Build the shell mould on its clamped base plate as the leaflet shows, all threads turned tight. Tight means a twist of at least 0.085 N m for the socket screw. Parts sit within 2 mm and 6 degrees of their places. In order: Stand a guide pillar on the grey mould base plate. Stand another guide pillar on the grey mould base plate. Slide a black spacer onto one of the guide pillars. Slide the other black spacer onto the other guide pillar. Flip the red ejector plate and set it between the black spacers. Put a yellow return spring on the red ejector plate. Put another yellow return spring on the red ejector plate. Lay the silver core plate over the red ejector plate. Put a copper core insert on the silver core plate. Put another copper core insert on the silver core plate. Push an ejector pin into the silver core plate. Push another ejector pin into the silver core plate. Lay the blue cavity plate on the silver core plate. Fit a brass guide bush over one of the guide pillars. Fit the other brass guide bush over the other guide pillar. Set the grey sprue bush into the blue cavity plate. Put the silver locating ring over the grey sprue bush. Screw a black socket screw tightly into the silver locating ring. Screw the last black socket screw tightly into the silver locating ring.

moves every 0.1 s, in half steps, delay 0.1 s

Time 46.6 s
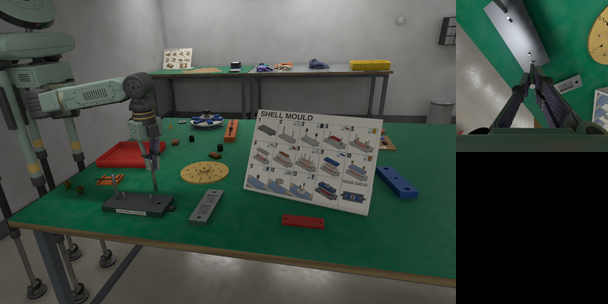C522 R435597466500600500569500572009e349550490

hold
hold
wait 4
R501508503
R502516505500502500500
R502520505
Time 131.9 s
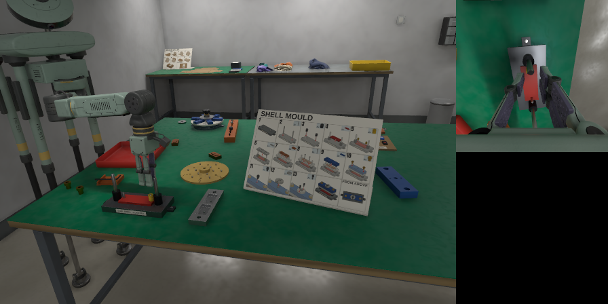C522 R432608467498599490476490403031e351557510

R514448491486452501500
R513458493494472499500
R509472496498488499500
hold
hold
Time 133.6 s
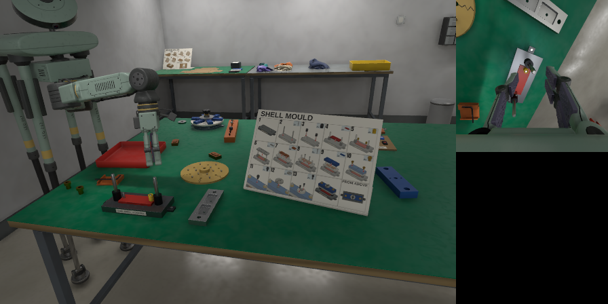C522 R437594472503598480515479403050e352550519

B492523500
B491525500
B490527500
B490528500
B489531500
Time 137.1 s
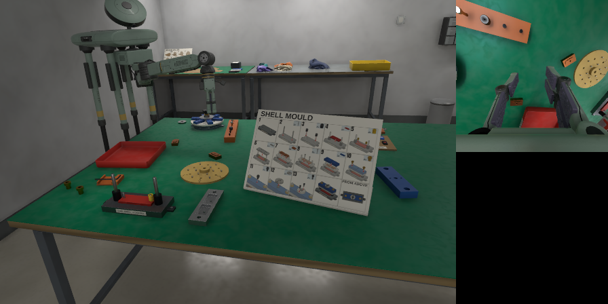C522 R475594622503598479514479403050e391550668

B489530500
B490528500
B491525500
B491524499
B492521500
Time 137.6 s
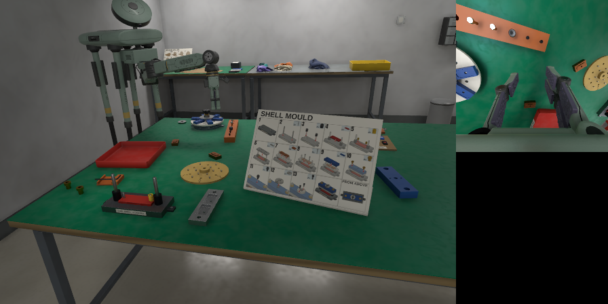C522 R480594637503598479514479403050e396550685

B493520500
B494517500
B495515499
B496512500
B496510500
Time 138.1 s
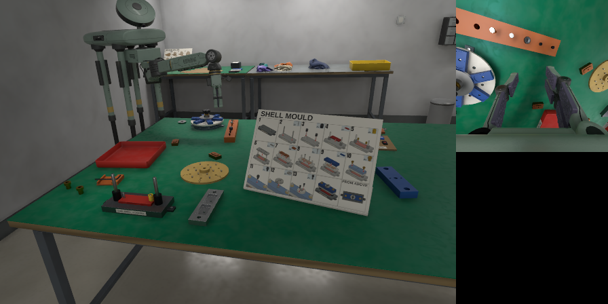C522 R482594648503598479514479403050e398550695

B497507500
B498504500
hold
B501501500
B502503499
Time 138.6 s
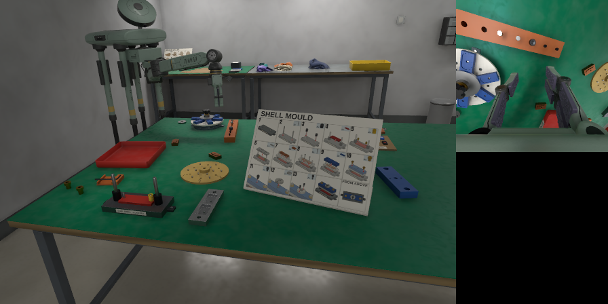C522 R483594651503598479514479403050e399550699

B504505497
B505507496
B507509495
B509511494
B510512493
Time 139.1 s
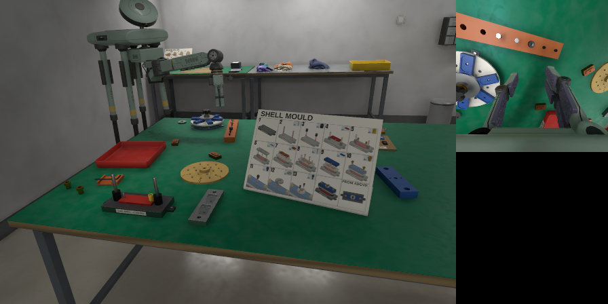C522 R485594650503598479513479403050e401550699

B512515492
B513517491
B515519489
B517520488
B519522488
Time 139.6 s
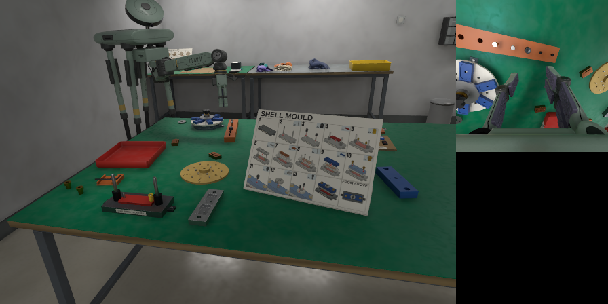C522 R490594648502598479510479403050e408550699

B520524487
B521526485
B522528484
B524529484
B526531483
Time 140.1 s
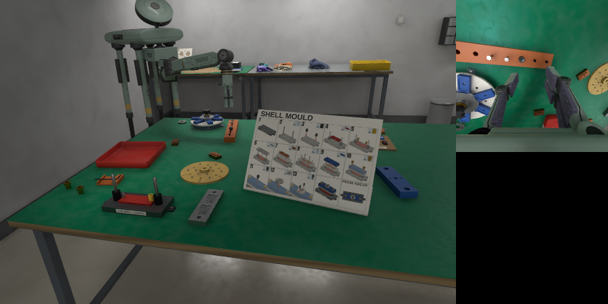C522 R498594644501598479504479402050e419550699

B526532482
B528534481
B529535480
B530536479
B531537479
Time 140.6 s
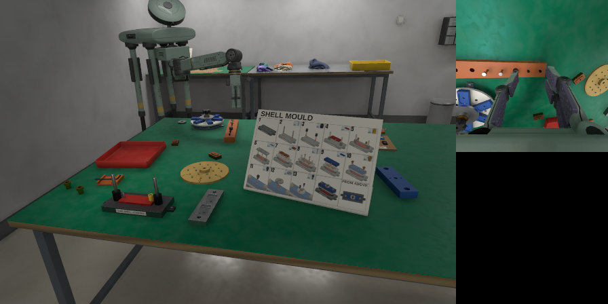C522 R508594638500598479498479402050e433550699

B533539478
B533540478
B534541477
B535542476
B535542476
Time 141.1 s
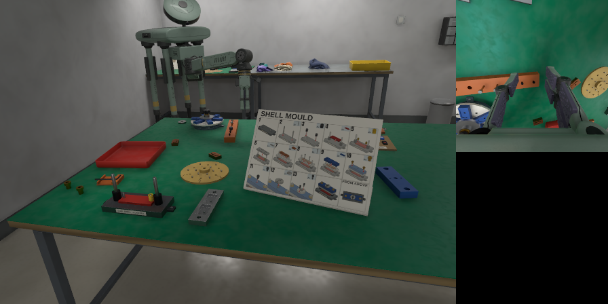C522 R519594630498598479489479403050e450550696

B536543475
B536543476
B537545475
B538546474
B538545474
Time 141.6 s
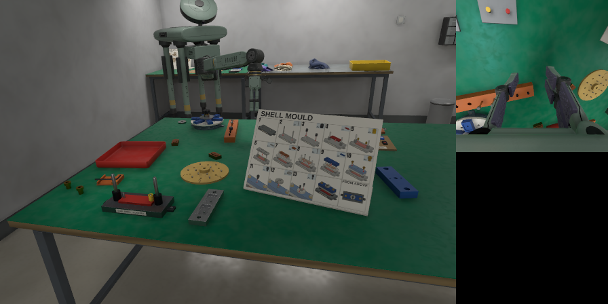C522 R531594620496598480480479404050e468550692

B538545475
B538545474
B538546474
B538546474
B538545475
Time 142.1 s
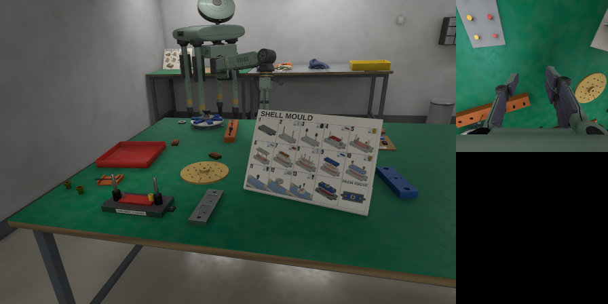C522 R542594608494598480471479407050e487550686

B538545475
B538545474
B536544475
B536544475
B536543475
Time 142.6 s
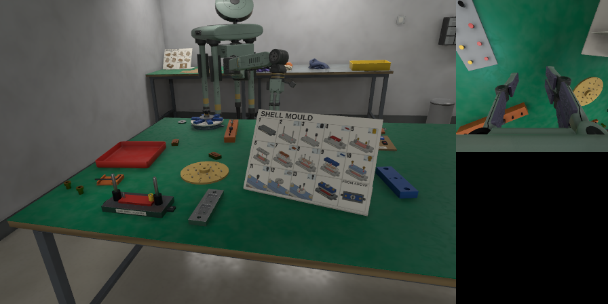C522 R553594595492598481462479410050e505550679

B536543476
B535541477
B534540477
B534541477
B533540478
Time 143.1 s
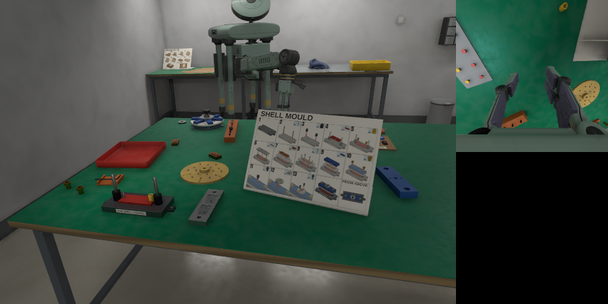C522 R561594582490598482454479414050e521550670

B531537479
B530537479
B529535480
B528534481
B527533482
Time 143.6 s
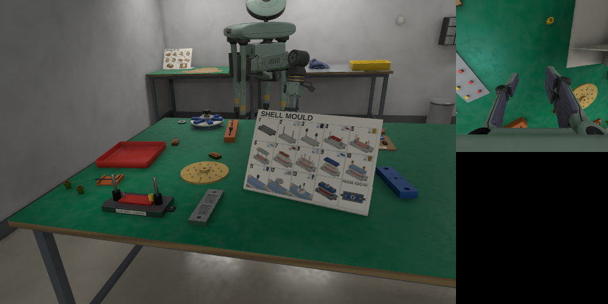C522 R567594570489598482447479418050e535550661

B525531483
B524529483
B523528484
B522526485
B520524486
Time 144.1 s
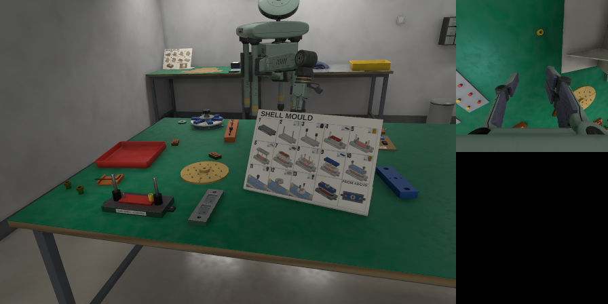C522 R572594560488598483442479421050e545550652

B519523487
B517521489
B516520489
B514518490
B512515491
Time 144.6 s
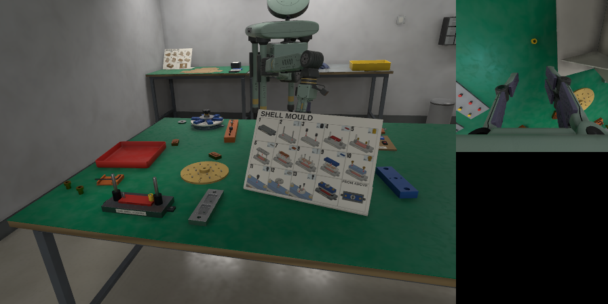C522 R575594552487598484438479424050e553550646

B511513493
B509511494
B507509495
B506507496
B504505497
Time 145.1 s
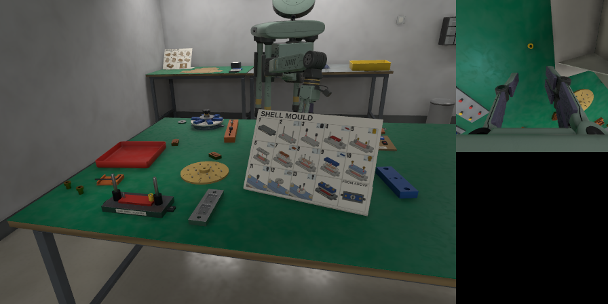C522 R576594548487598484436479426050e557550642

B502503498
hold
hold
hold
R503514495500494500500
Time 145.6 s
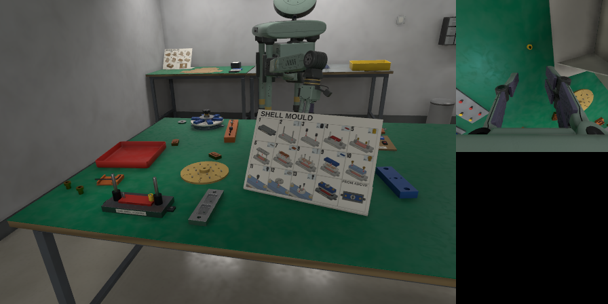C522 R576594547486598484436479426050e557550642

R507532488500484500500
R510552481500466500500
R511564476500450500500
R511568476500444500500
R510562478500446500500
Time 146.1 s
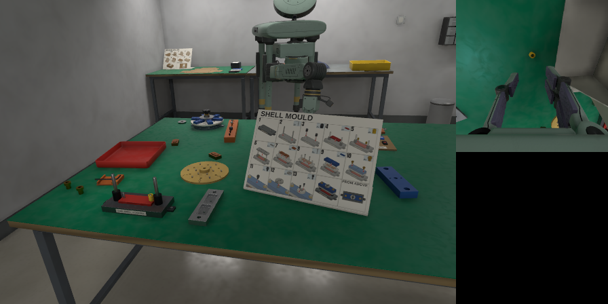C522 R578606543492598482460480411050e557555640

R510554481498458499500
R509544484498472499500
R506534489499486502500
R504524493499494502500
R502510496
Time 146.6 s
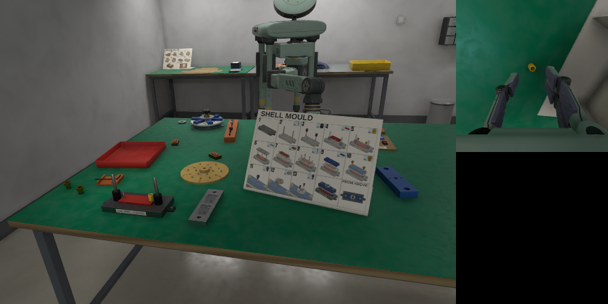C522 R581619538497598480487479403050e559563638

hold
R500500500
hold
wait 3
R499512497501500498480
R499528493
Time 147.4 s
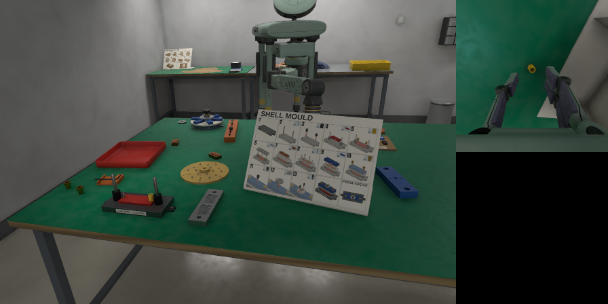C522 R580620538497598479487479403050e559564638

R498542490
R500548491
R499544493
R499534493
R498518495
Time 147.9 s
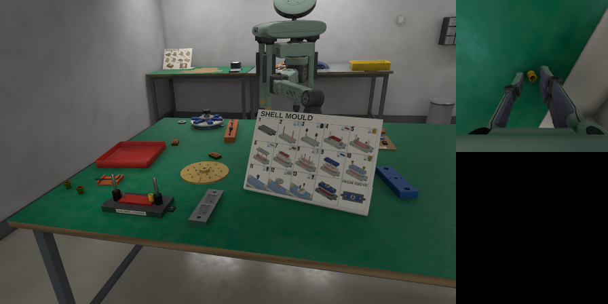C522 R580631536498598480487480403030e562570637

R501508498
hold
hold
R498500499500502500469
hold
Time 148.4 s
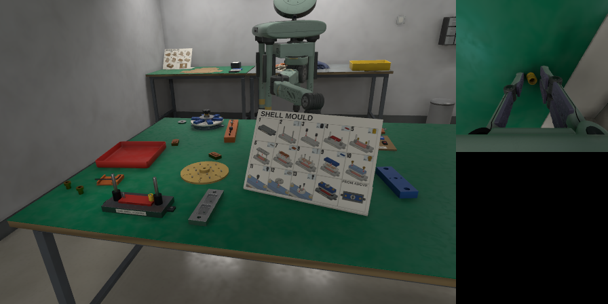C522 R580633535498598480487480403030e563571636

hold
hold
hold
hold
hold
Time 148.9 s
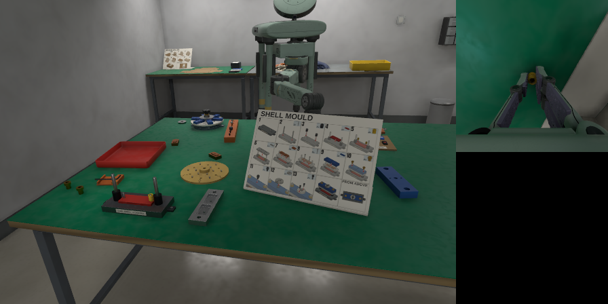C522 R580633535498598480486480403014e563571636

hold
R500484500
R501466503
R502446522502508501500
R503438545504516500500
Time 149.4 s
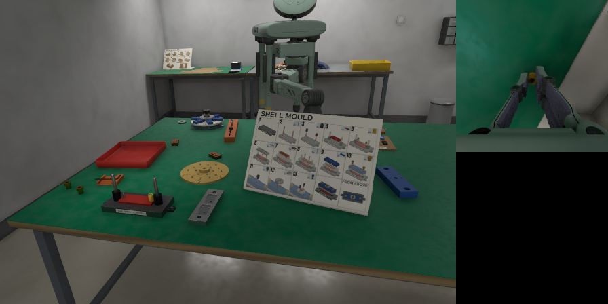C522 R580628536497598480485480403013e562569636

R503436574506528497500
R504444598509538496500
R506452612512546495500
R507456617514552494500
R507460617513552493500
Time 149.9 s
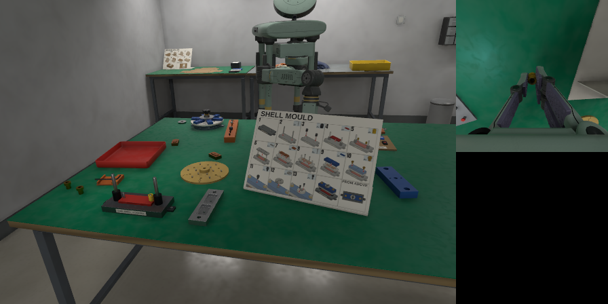C522 R582612560494599487454486412013e546559647

R507460617513552493500e447484553
R508460620512552490500e451482553
R508462616512548490500e454482557
R508464616509540491500
R507466606507532495500
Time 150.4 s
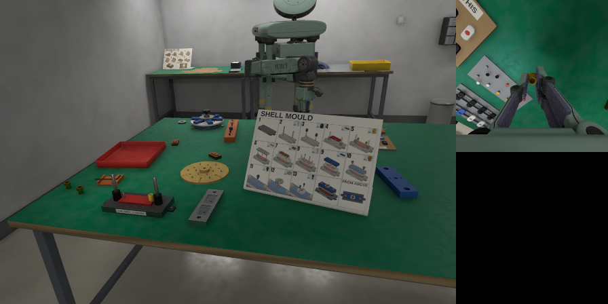C522 R584601591498600497419496441013e532553662

R505472591505522496500
R505476575504512497500
R505482555504506497500
R503488538
R502494522
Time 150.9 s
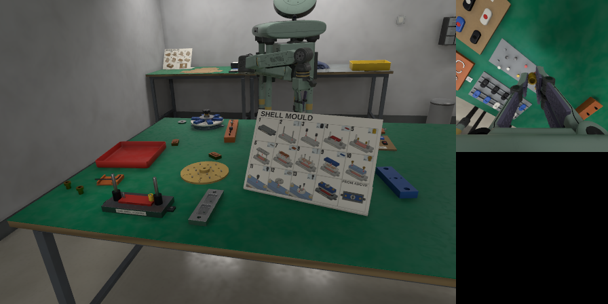C522 R586595612500600499411500454013e524549676

hold
hold
hold
hold
B499498501
B497496502
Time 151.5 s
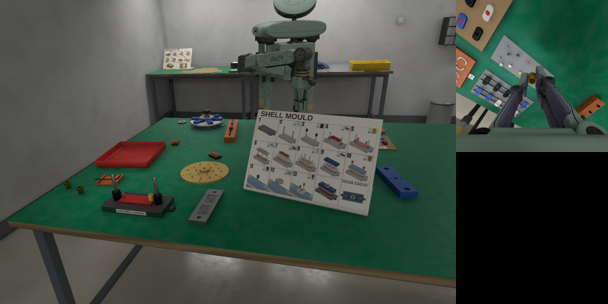C522 R586594613500600500411500454013e523548677

B496494502
B494492503
B493489504
B492487505
R498500499 B491485506
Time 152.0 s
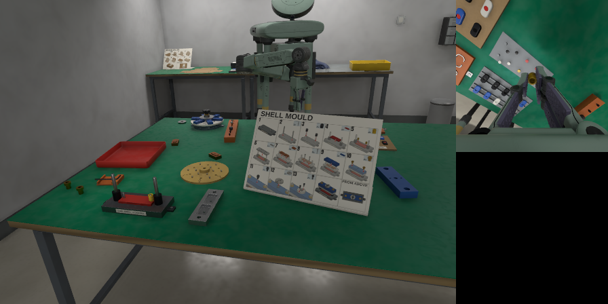C522 R584595615500600500412500453013e520548678

B489483507
R500500500 B487481507
B487480508
B486478509
B484476510
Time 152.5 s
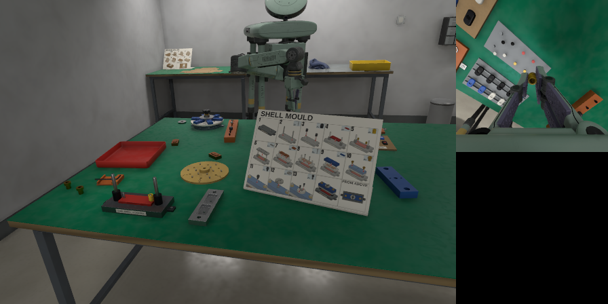C522 R578595620500600500413500451013e513548682

B483474510
B482472511
B481470512
B480469512
B478467513
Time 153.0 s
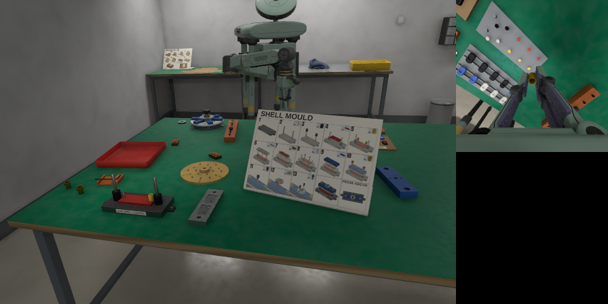C522 R569595627501600500415500447013e501548686

B477465514
B477464514
B477463514
B476462515
B475461515
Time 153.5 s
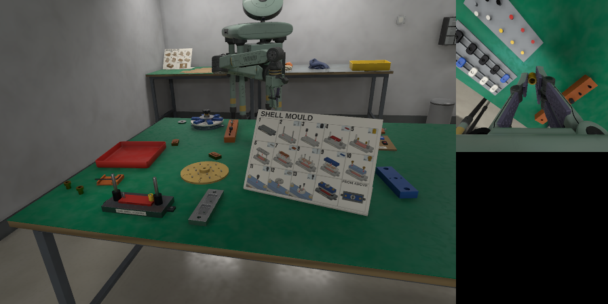C522 R556595636500600500418500443013e485548691

B474459516
B473458517
B473458517
B472456517
B472455517
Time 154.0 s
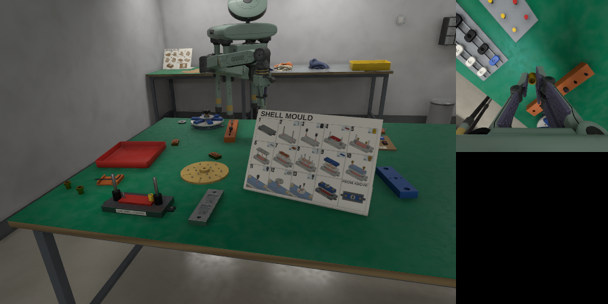C522 R541595646500600500422500438013e467549697

B471454518
B471454518
B470454518
B471455518
B470453519
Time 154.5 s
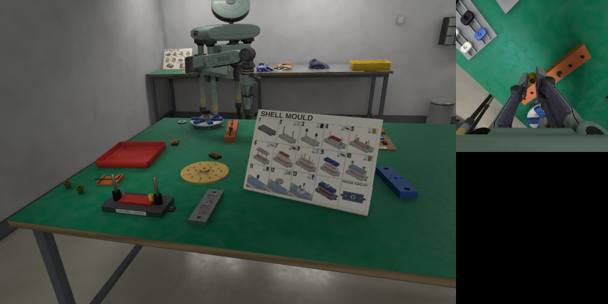C522 R523594655501600500426500433013e446548701

B470453519
B470454518
B470453518
B470453518
B470453518
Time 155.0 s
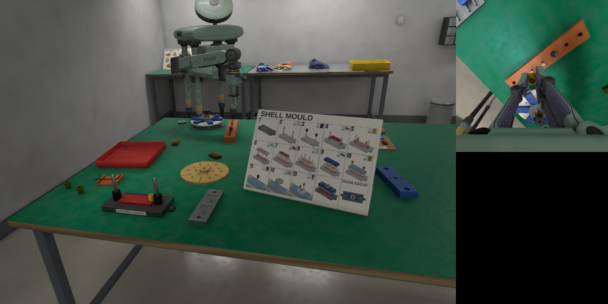C522 R504595664500600500431500428013e424548704

B471453519
B471454518
B472456517
B472456517
B472456518
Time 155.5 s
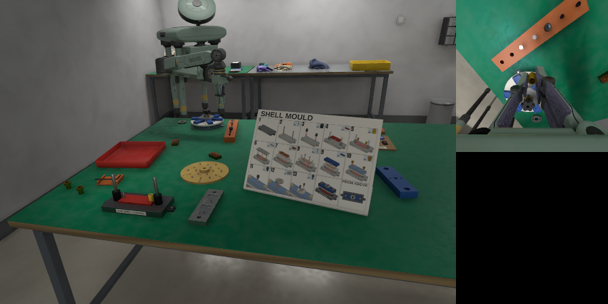C522 R485595670501600500436500423013e403548705

B472457517
B473459516
B474459516
B475460516
B475461515
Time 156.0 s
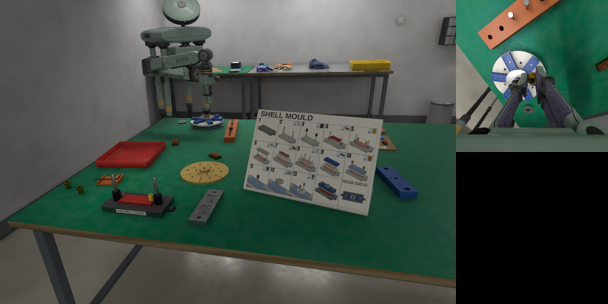C522 R467594676501600500441500419013e383548705

B476462515
B477464514
B478466514
B479468513
B480468512
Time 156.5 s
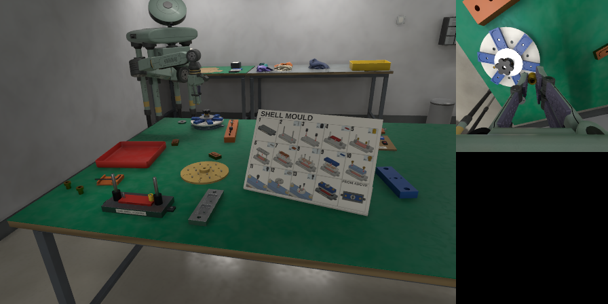C522 R451595679501600500446500416013e365548704

B481470511
B482472511
B483474511
B484476510
B485478509
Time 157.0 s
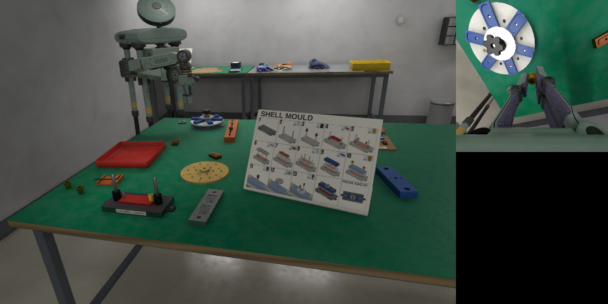C522 R439595682501600500450500414013e352549702

B487479508
B488481507
B489483507
B490485506
B492487505
